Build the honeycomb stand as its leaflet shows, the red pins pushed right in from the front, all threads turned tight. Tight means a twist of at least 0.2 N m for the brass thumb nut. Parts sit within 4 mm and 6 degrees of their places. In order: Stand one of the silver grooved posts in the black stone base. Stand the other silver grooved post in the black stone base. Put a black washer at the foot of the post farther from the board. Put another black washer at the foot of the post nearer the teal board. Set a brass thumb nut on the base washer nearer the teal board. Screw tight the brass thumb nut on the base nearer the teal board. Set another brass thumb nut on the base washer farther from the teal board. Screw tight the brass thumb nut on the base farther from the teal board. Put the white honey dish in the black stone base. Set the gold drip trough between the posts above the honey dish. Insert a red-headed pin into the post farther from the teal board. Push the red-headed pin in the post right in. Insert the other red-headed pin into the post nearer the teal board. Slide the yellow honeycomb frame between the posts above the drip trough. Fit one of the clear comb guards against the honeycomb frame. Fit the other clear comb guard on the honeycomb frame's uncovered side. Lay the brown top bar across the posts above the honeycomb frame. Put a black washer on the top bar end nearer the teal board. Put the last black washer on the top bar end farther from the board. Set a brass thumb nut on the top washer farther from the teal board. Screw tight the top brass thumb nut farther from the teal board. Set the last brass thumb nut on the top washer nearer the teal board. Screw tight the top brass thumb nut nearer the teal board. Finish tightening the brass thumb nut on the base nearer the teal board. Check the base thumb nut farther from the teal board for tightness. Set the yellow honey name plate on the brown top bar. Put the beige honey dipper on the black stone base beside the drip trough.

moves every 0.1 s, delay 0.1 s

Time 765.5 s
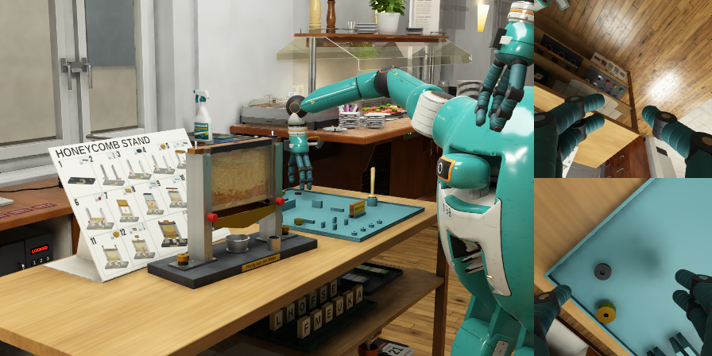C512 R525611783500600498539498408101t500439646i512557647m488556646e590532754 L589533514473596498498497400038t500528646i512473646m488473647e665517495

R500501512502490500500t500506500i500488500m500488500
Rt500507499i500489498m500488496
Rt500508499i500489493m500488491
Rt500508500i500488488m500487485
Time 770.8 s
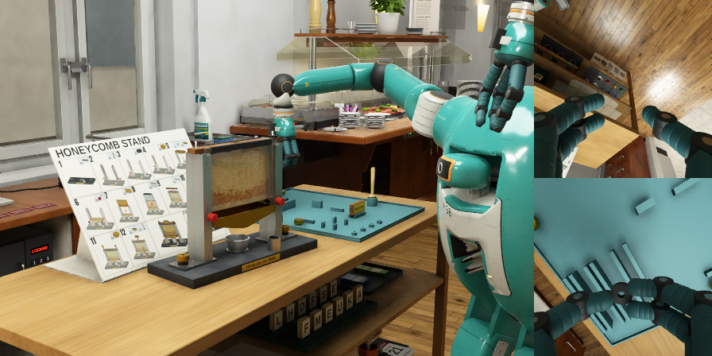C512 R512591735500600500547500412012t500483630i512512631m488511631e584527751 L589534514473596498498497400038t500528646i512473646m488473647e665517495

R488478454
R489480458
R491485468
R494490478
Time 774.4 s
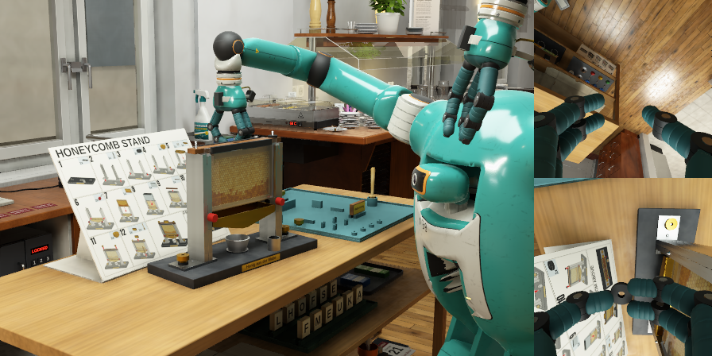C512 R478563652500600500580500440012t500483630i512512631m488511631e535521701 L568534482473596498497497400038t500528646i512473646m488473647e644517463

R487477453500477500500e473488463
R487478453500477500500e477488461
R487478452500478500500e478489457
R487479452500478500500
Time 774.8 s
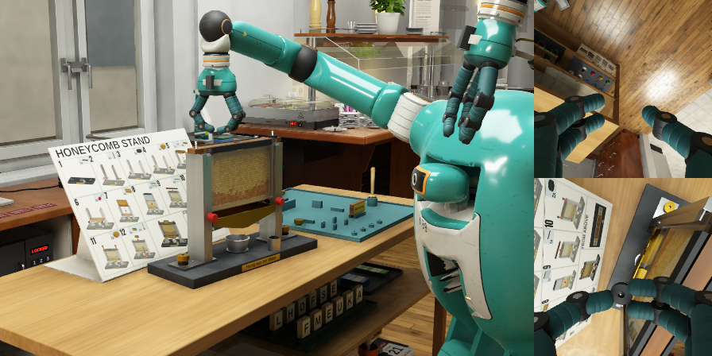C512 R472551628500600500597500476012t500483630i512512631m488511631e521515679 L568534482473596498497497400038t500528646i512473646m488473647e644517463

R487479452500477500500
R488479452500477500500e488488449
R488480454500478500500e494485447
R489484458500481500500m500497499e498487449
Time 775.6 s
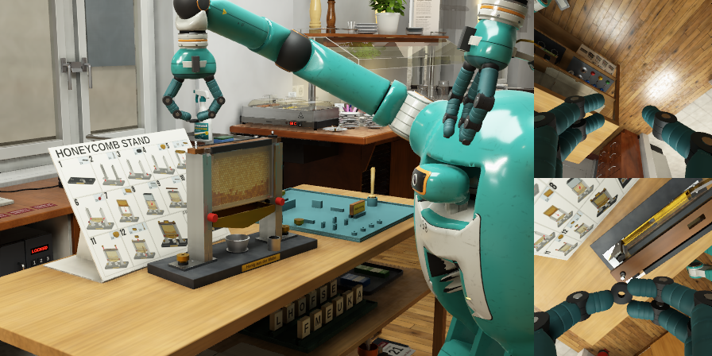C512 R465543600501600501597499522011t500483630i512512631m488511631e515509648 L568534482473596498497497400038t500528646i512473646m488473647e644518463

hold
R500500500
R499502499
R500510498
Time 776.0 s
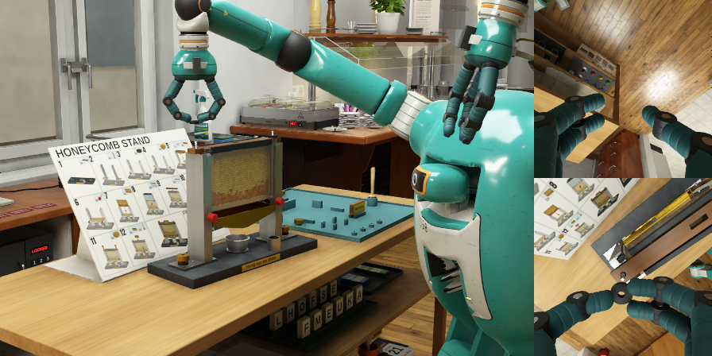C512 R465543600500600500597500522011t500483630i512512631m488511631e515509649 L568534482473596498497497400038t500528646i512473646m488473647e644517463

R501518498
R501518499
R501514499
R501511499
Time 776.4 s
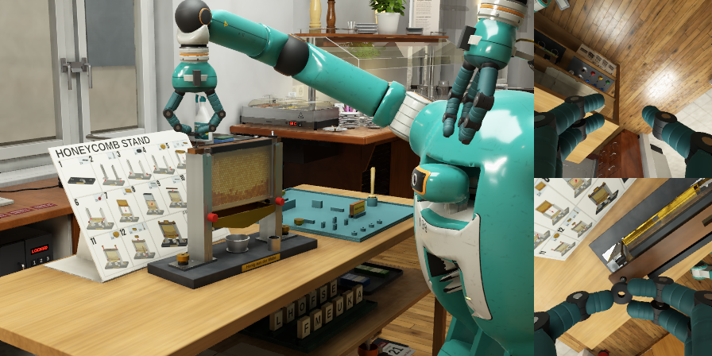C512 R465550599500600500598500522011t500483630i512512631m488511631e514511651 L568534482473596498497497400038t500528646i512473646m488473647e644518463

R500510500
R500508500
R500507500
R500507500
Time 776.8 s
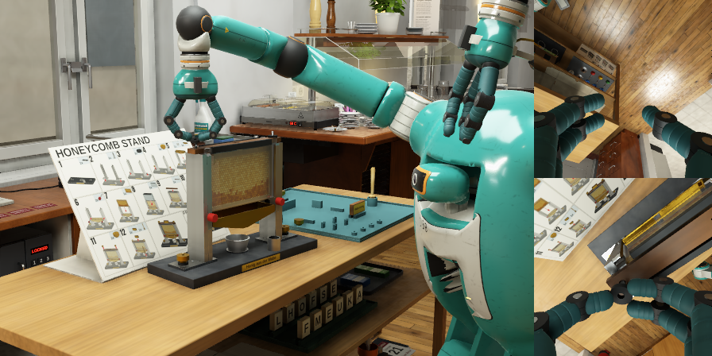C512 R465553599500600500598500522010t500483630i512511630m488510631e514512652 L568534482473596498497497400038t500528646i512473646m488473647e644517463

R500502500i500499500m500498499
Rt500504498i500498500
hold
R500500500
R500494500
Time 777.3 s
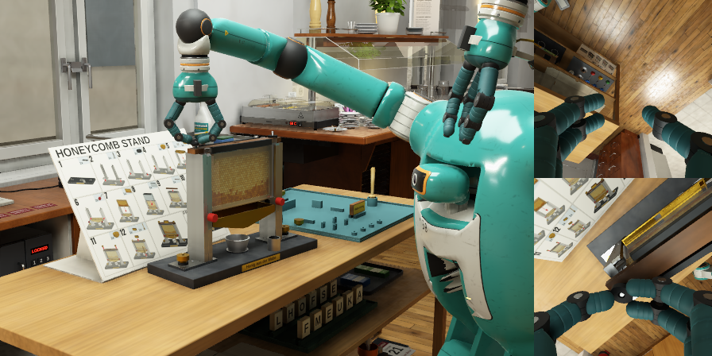C512 R465554599500600500598500522010t500483630i512511630m488510631e514513653 L568534482473596498497497400038t500528646i512473646m488473647e644518463

R500486500
R500480500
R501478499
R500481499
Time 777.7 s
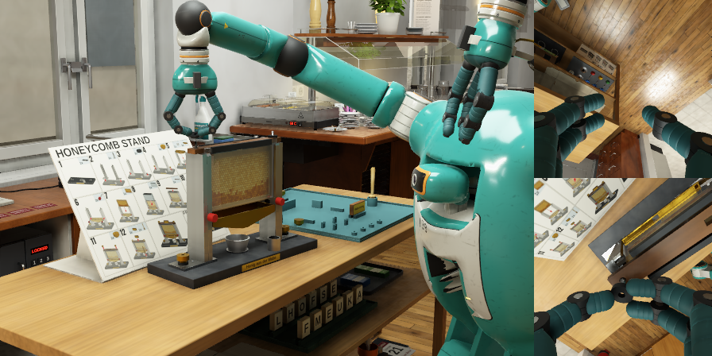C512 R465549599500600500598500522010t500483630i512511630m488510631e514511651 L568534482473596498497497400038t500528646i512473646m488473647e644517463

R500486500
R500493500
hold
hold
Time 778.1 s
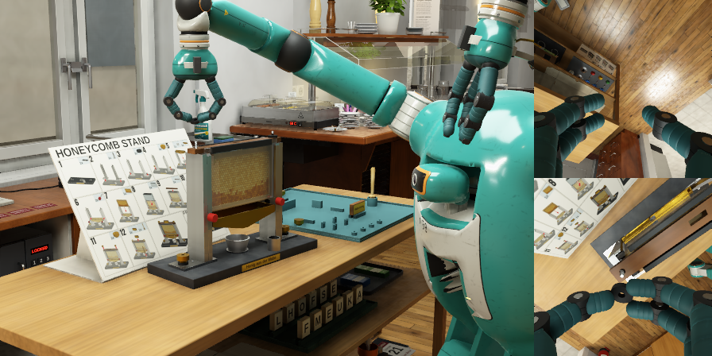C512 R465543599500600500598500522010t500483630i512511630m488510631e515509648 L568534482473596498497497400038t500528646i512473646m488473647e644517463

R500502501497506503500
R500504501495511506500
R500504501494513506500
R500505500493514506500
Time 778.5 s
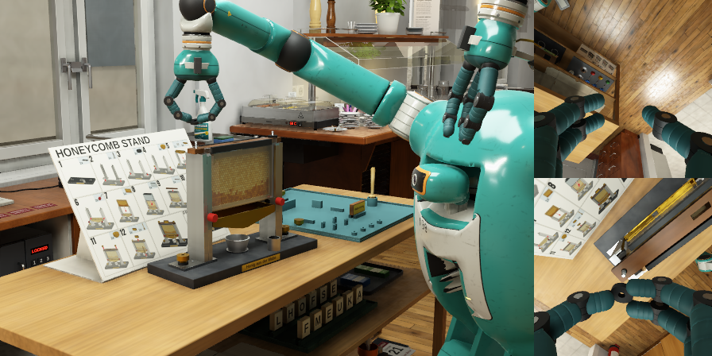C512 R465544599494600495599506511010t500483630i512511630m488510631e516509655 L568534482473596498497497400038t500528646i512473646m488473647e644517463

R500505500492514507500
R500505501493514507500
R500505501493514507500
R501506500493513507500
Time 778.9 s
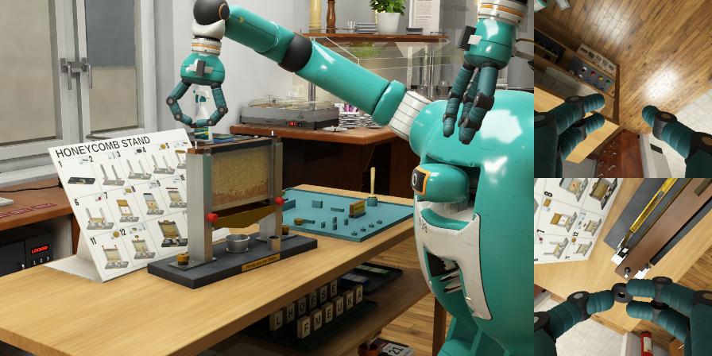C512 R465546599482598487598516488010t500483630i512511630m488510631e518510665 L568534482473596498497497400038t500528646i512473646m488473647e644517463

R500507500494513506500
R500508500494511505500
R500509500496506503500
R500510501499502501500
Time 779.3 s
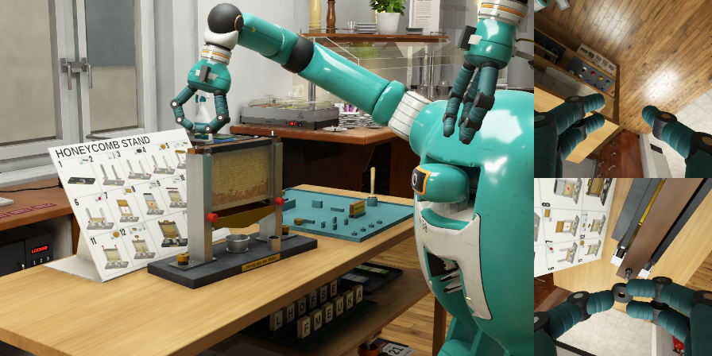C512 R465548599472594483593522471010t500483630i512511630m488510631e519511670 L568534482473596498497497400038t500528646i512473646m488473647e644517463

R500507500
R500502500
R500500500500500500500
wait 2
R501502500
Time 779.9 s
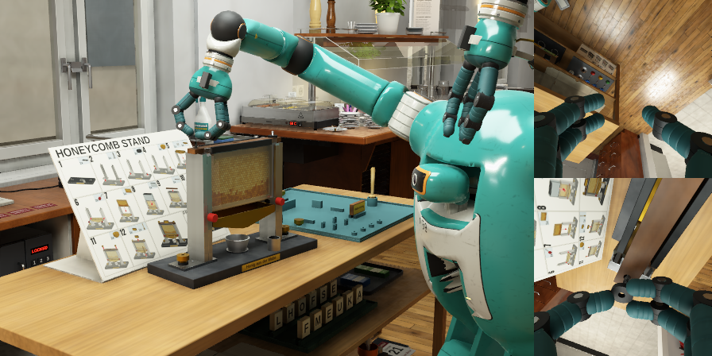C512 R465551599471594482592523469010t500483630i512511630m488510631e519511671 L568534482473596498497497400038t500528646i512473646m488473647e644517463

R501504500
R500504500t500505497i500499500m500497498e501499501
R500504500e501498500
R500504500
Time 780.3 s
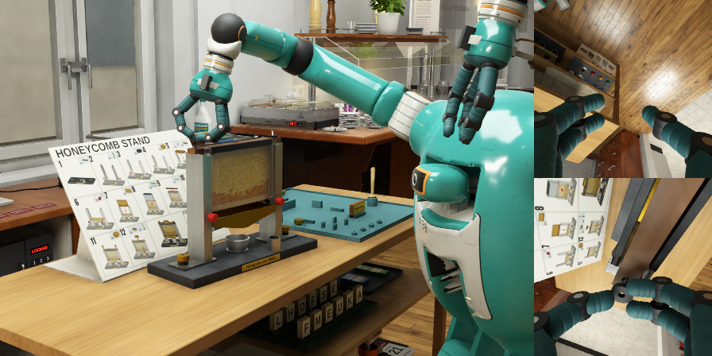C512 R465553599471594482592523469010t500483630i512511630m488510631e519512672 L568534482473596498497497400038t500528646i512473646m488473647e644517463

R500504500
R500503500
hold
hold
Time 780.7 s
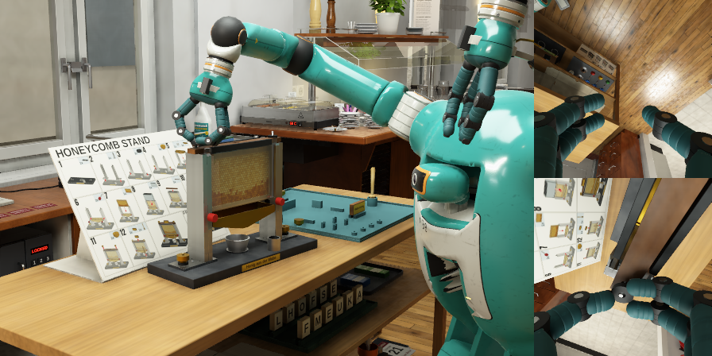C512 R465554599471594482592523469010t500484630i512512631m488510631e519512672 L568534482473596498497497400038t500528646i512473646m488473647e644517463

R500501500
Rt500503498m500497498
Rt500501499i500499500m500499499
Rt500499500i500501500m500501500
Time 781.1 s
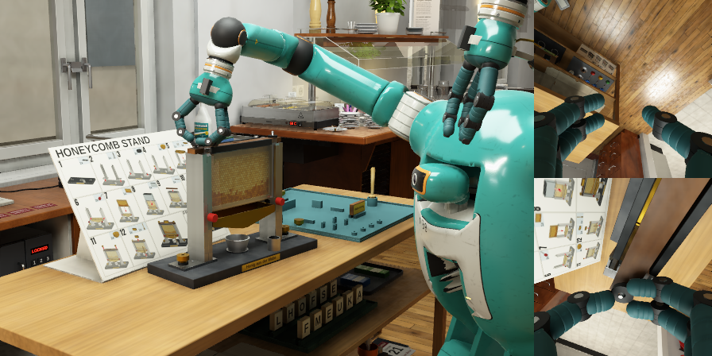C512 R465554599471594482592523469010t500484630i512512631m488510631e519512672 L568534482473596498497497400038t500528646i512473646m488473647e644517463

Rt500498500i500502500m500503500
Rt500496500i500504500m500504500
Rt500495500i500505500m500505500
Ri500507500m500508500
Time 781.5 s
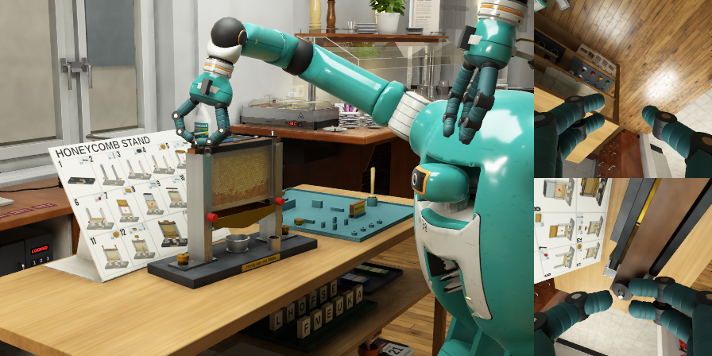C512 R465554599471594482592523469016t500481630i512514631m488513631e519512672 L568534482473596498497497400038t500528646i512473646m488473647e644517463

hold
hold
hold
hold
Rt500501500
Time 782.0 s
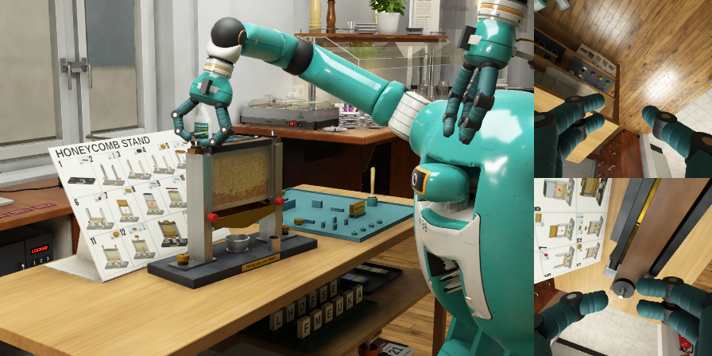C512 R465554599471594482592523469025t500478630i512520631m488520631e519512672 L568534482473596498497497400038t500528646i512473646m488473647e644517463

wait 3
R500490500
R500479500
R500476500
R501480500
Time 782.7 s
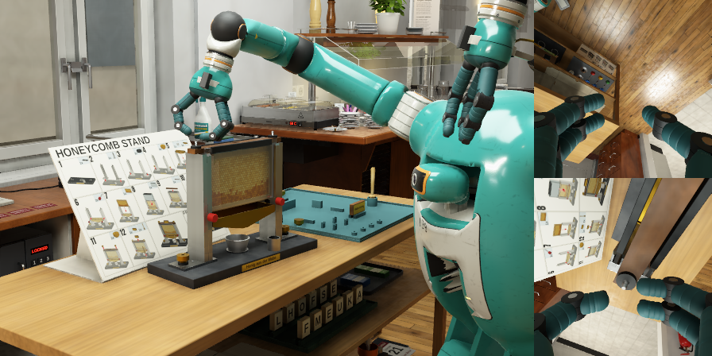C512 R465550599471594482592523469024t500479630i512520631m488520631e520510671 L568534482473596498497497400038t500528646i512473646m488473647e644517463

R500489500
hold
hold
R500500500
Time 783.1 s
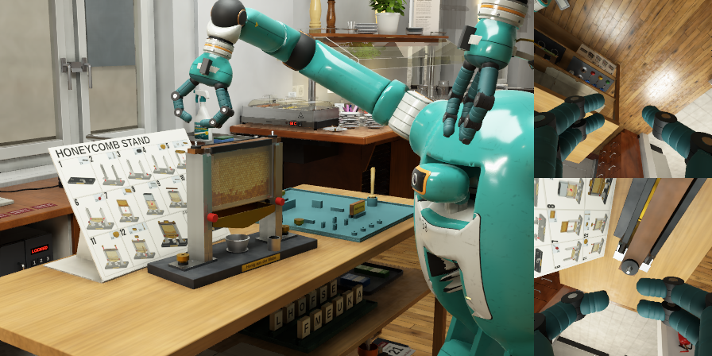C512 R465545599471594482592523469024t500479630i512520631m488520631e520509670 L568534482473596498497497400038t500528646i512473646m488473647e644517463

Rt500499500i500501500
Rt500494506i500506506m500506506
Rt500479515i500523515m500523515
Rt500459517i500541516m500542516
Rt500455510i500546509m500546509
Rt500467502
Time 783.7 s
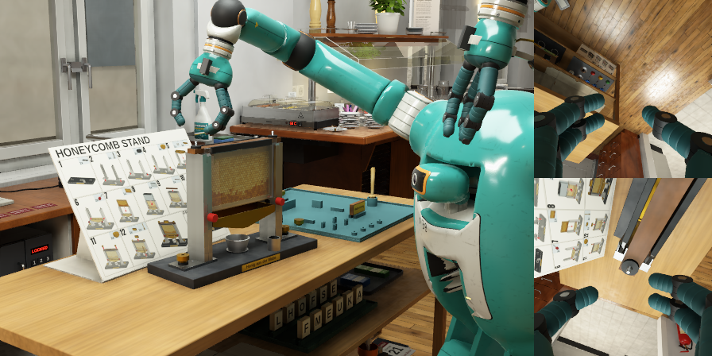C512 R465545599471594482592523469081t500451647i512549647m488549647e520509670 L568534482473596498497497400038t500528646i512473646m488473647e644517463

Rt500482498m500517499
Ri500506499m500506499
hold
R500500502500501500500t500504500i500495500m500496500
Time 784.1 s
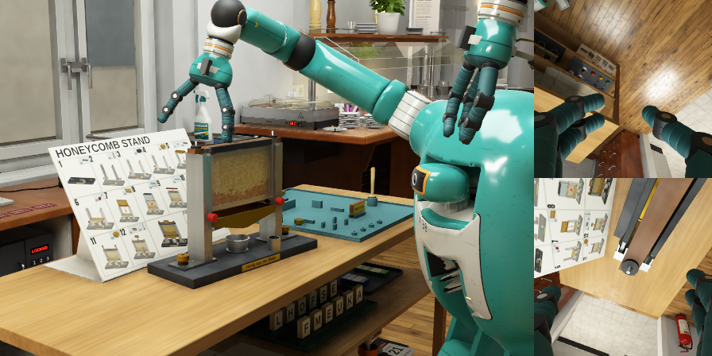C512 R465545599471594482592523469126t500425646i512573646m488574647e520509670 L568534482473596498497497400038t500528646i512473646m488473647e644517463

R503500512500503500500t500512500i500487500m500488500
R506500524499506499500
R510500537498510498500t500510499i500489499m500490499
R513500547498512497500t500507499i500489500m500490499
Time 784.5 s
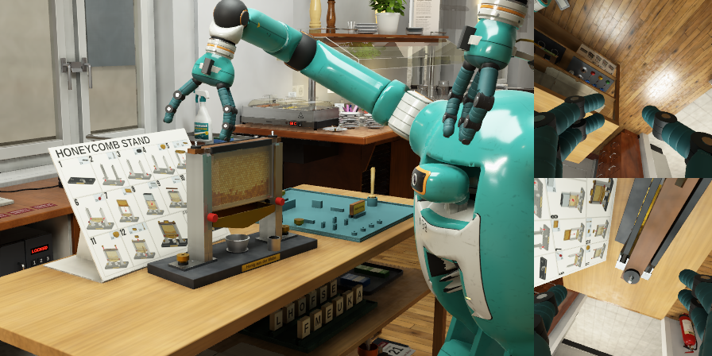C512 R467545606471594483590521462109t500436646i512561647m488563647e523510678 L568534482473596498497497400038t500528646i512473646m488473647e644517463

R513500552499514497500t500506500i500488500m500489500
R513501552499514496500t500506500i500487500m500488500
R514501552498514496500t500507500i500488500m500488500
R514501553498514497500t500508500i500488500m500488500
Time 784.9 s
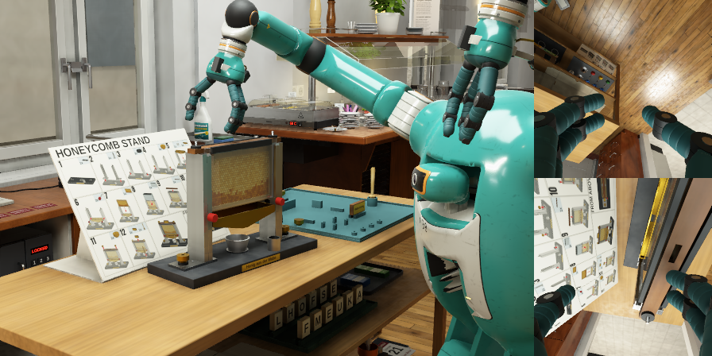C512 R473545629472595487581516444089t500443646i512548646m488550647e533514695 L568534482473596498497497400038t500528646i512473646m488473647e644517463

R514501553499514497500t500508500i500488500m500488500
R514501553499514496500t500509500i500488500m500488500
R514501552499514496500t500509500i500488500m500488500
R514502552499514497500t500509500i500488500m500488500
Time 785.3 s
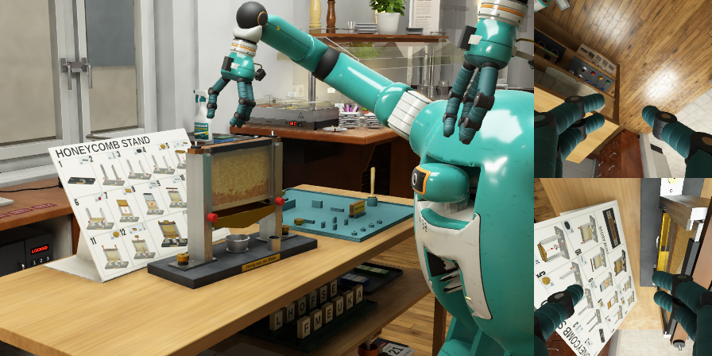C512 R478545650474596489570511429068t500452646i512536647m488538647e541518705 L568534482473596498497497400038t500528646i512473646m488473647e644517463

R513505552499514497500t500509500i500495500m500489500
R513509551498514497500t500511500i500495500m500495500
R513515550499515498500t500512500m500496500e526518518
R513520549499515498500t500512500
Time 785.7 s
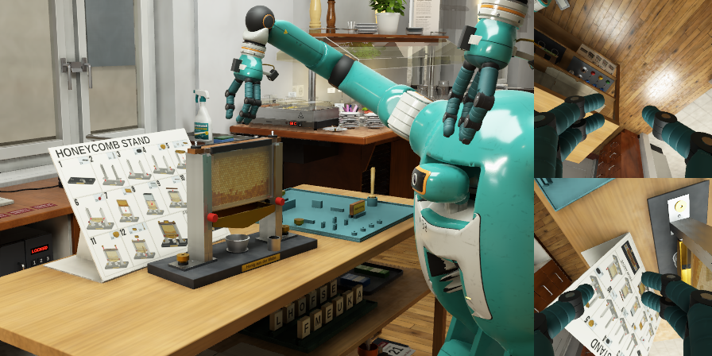C512 R484548673477597492553506416046t500463646i512526647m488526647e553524714 L568534482473596498497497400038t500528646i512473646m488473647e644517463

R512522547499514498500t500502499i500497499m500496499
R512524547500514497500t500504499i500495499m500495499
R513524547500514498500i500499500m500499500
R513524547500514499500t500506499i500498500m500498500
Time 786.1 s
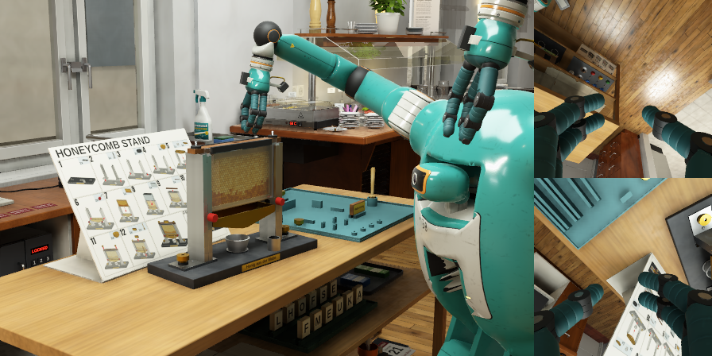C512 R490558694479598495534503406035t500471645i512523646m488522646e565532720 L568534482473596498497497400038t500528646i512473646m488473647e644517463

R513524547500514499500t500506499i500498500m500498500
R512524547500515499500t500501501i500502501m500502501e522512505
R512524546499515499500t500499501m500503500e519512503
R512524546499514499500e517509502
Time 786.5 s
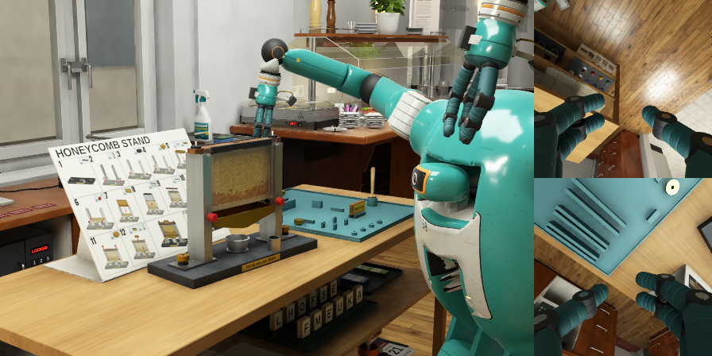C512 R496570718480598499509501400028t500476645i512522646m488522647e578538724 L568533482473596498497497400038t500528646i512473646m488473647e644517463

R513524547500514499500e515507502
R513523547500514500500i500501500e513506502
R512524547500514499500e508505501
R512525546500514499500e504504500
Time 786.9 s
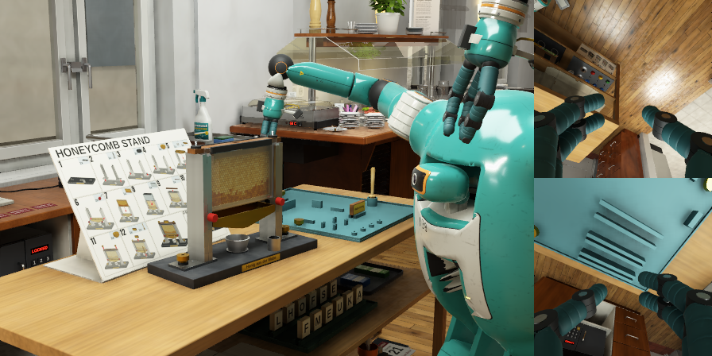C512 R501581739481598502488500401032t500475645i512524647m488524646e583541724 L568533482473596498497497400038t500528646i512473646m488473647e644517463

R512524546500515499500e502504500
R513524547500515499500e498504500
R512523547500514500500e493503500
R512524547501514499500e488503499
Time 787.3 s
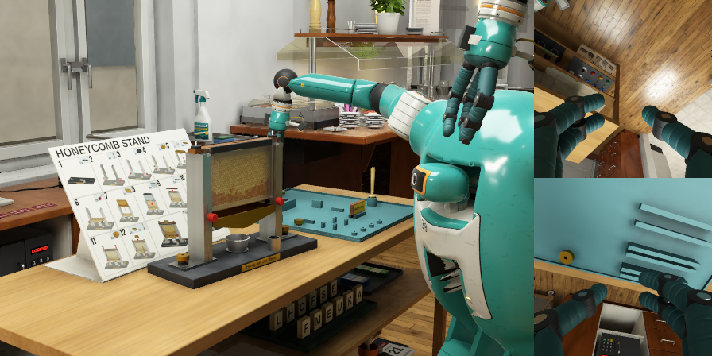C512 R507592760484599505466499406032t500475645i512524647m488524646e582542724 L568533482473596498497497400038t500528646i512473647m488473647e644517463

R511523544501514499500e483503499
R510522540500512500500e480504498
R506521526500508500500e483506498
R503519511
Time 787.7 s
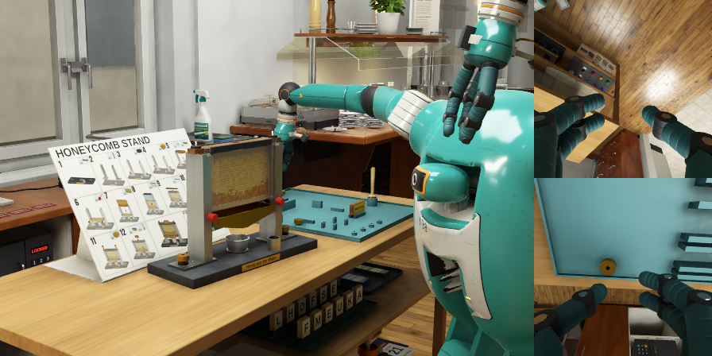C512 R512602778486599507448499414032t500475645i512524647m488524646e574544724 L568534482473596498497497400038t500528646i512473646m488473647e644517463

R501511503501501500500
R500504501
hold
R500500500
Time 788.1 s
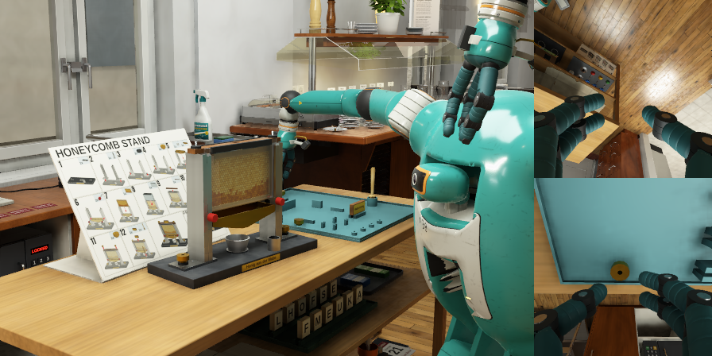C512 R512607780487599508447500415032t500475645i512524647m488524646e574546724 L568534482473596498497497400038t500528646i512473646m488473647e644517463

hold
hold
R501500500
hold
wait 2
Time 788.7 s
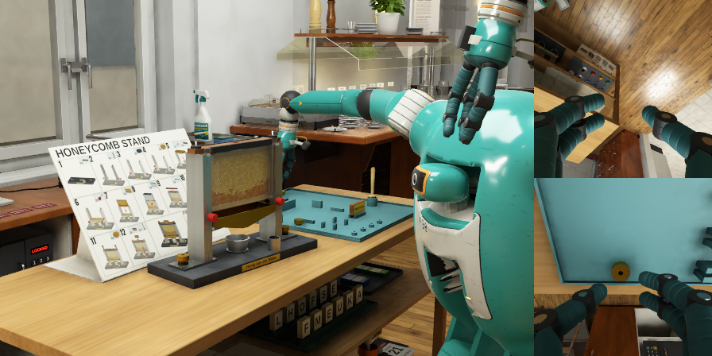C512 R512607780487599508447500415032t500475645i512524647m488524646e574546724 L568534482473596498497497400038t500528646i512473646m488473647e644517463

R500507502
R499514504
R499519505
R499520504
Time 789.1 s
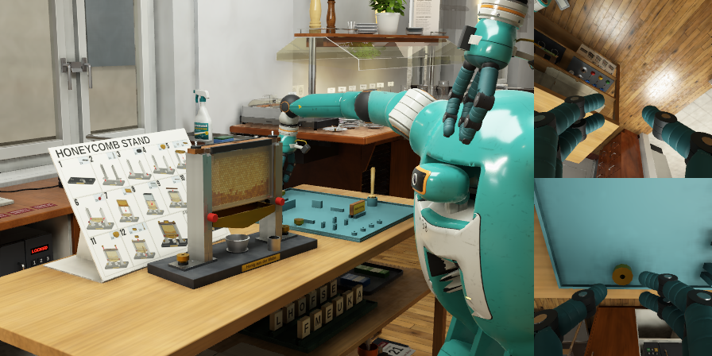C512 R512612781487599508447500415032t500475645i512524647m488524646e571548723 L568534482473596498497497400038t500528646i512473646m488473647e644517463

R500518502
R500514500
R500508500
hold
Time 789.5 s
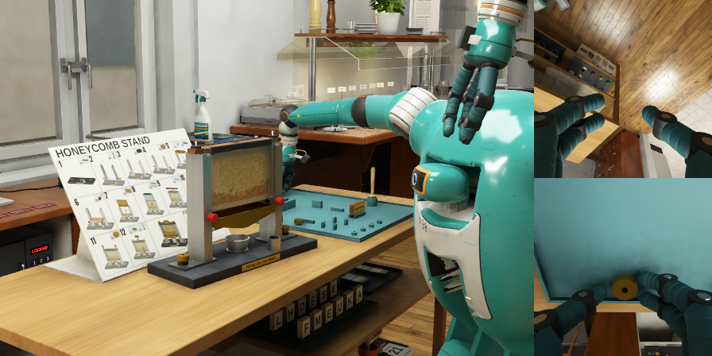C512 R512618781487599508447500415032t500475645i512524647m488524646e570551723 L568534482473596498497497400038t500528646i512473646m488473647e644517463

hold
Rt500503500i500496499m500498500
Rt500505500i500494499m500490500
Ri500495500
Rt500505500i500496500m500496500
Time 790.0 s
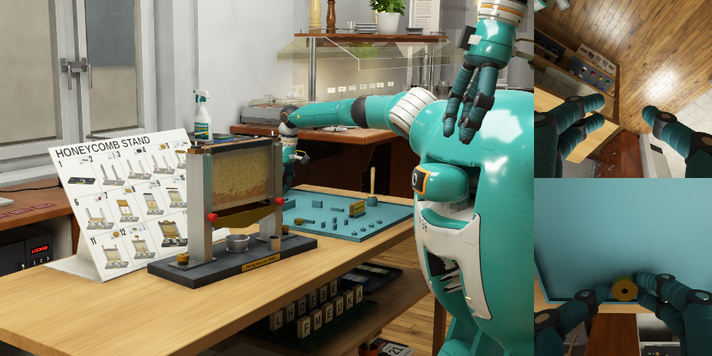C512 R512618782487599508447500415025t500478645i512520646m488520646e570551723 L568534482473596498497497400038t500528646i512473646m488473647e644517463

Rt500505500i500496500m500497500
Rt500501500i500499500m500499500
Rt500508497i500493498m500492498
Rt500518492i500486495m500484494
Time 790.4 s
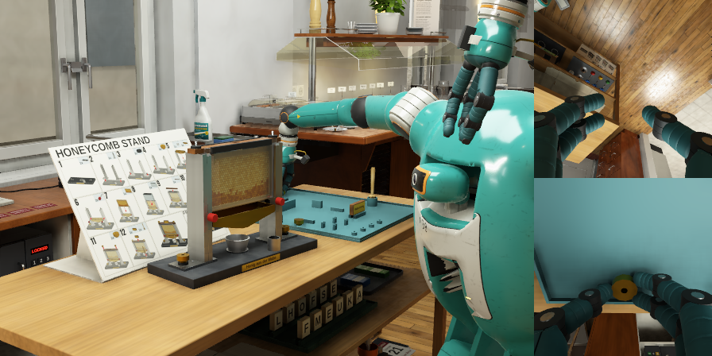C512 R512618782487599508447500415019t500481646i512518647m488516647e570551723 L568534482473596498497497400038t500528646i512473646m488473647e644517463

Rt500523489i500482493m500481492
Rt500520490i500484493m500484493
Rt500516494i500487495m500487495
Rt500512495i500489496m500489496
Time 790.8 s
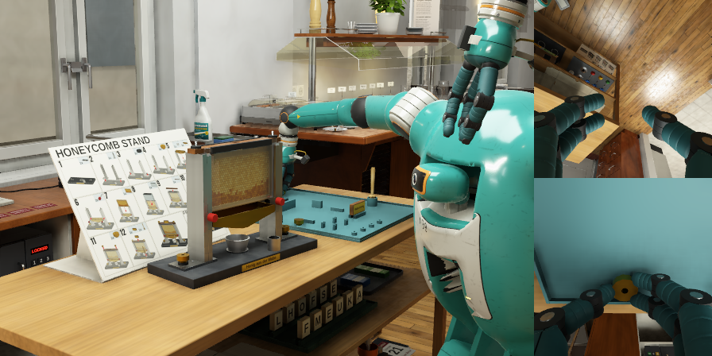C512 R512618782487599508447500415015t500483644i512517646m488514646e570551723 L568534482473596498497497400038t500528646i512473646m488473647e644517463

hold
R500499500
R500490499500499500500
R499479495500498499500
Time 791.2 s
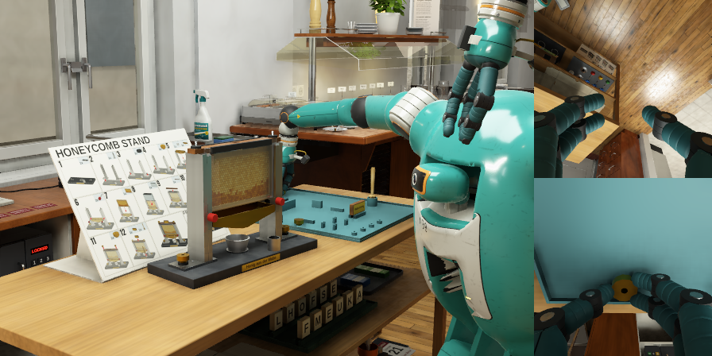C512 R512618781487599508447500415016t500483645i512517646m488514646e570551723 L568534482473596498497497400038t500528646i512473646m488473647e644517463

R495476481500495499500e516489503
R490477465500490499500e522492504
R488478456500487499500t500514495
R487479453499486499500t500515494i500487495m500487495
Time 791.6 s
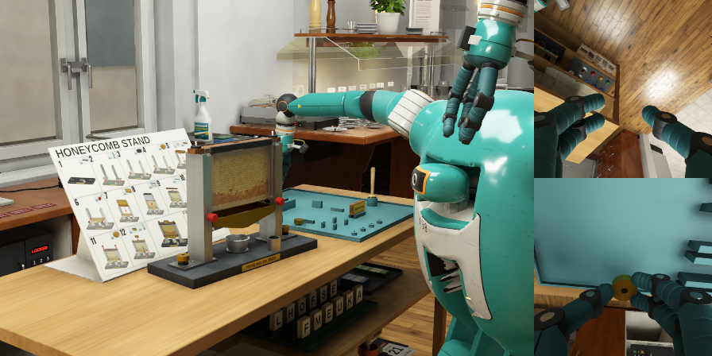C512 R508606768487599507459501409016t500483645i512517646m488514646e579545724 L568533482473596498497497400038t500528646i512473646m488473647e644517463

R487481452499486499500t500517493i500486495m500486495e510485500
R487481452499486499500t500518492m500485494e506486500
R487480452499486499500e501492500
R487479452499486499500e498495499
